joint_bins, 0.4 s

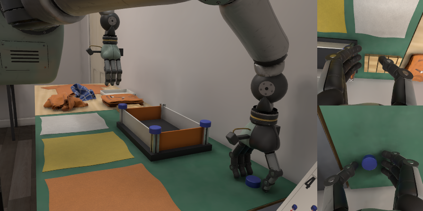R joints 102 55 -123 89 -65 8 33, 540 -401 19, 1 4 -100, 0 100 4, 53, tips 0 -37 145, 23 34 147, 0 34 147, -23 33 147. L joints 117 52 -101 144 -83 19 92, 345 214 185, 0 0 -100, 0 100 0, 39, tips 0 29 145, 23 -27 147, 0 -28 147, -23 -27 146. Torso joints 656. Base. Camera 66 -795 330, 44 87 -23, 90 -44 4

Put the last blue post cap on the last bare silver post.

128 128 128 128 128 128 128 64 128 129 128 128 124 128 128 124 128 128 124 128 128 128 128 128 128 128 128 81 128 128 128 128 128 128 128 128 128 128 128 128 128 128 128 128
